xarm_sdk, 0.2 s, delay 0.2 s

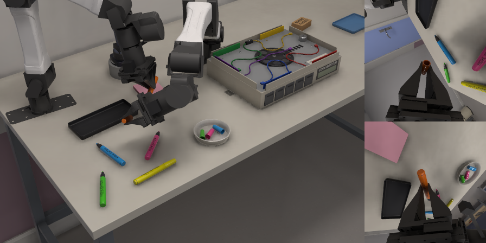R 247 -25 91, 22 13 -97, 72 65 25, 14. L 376 -159 103, -37 -82 -44, 62 13 -77, 14. Camera 1299 -520 822, -70 39 -60, 50 86 -2
right.set_servo_cartesian([247.4, -24.5, 90.7, 165.5, 3.0, 131.4])
right.set_gripper_position(153)
left.set_servo_cartesian([375.5, -158.7, 102.6, -119.7, 27.3, 140.7])
left.set_gripper_position(156)

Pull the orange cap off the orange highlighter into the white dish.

right.set_servo_cartesian([258.7, -31.1, 89.9, 169.4, 3.8, 127.5])
right.set_gripper_position(40)
left.set_servo_cartesian([389.1, -125.9, 95.6, -126.5, 28.6, 136.7])
left.set_gripper_position(42)
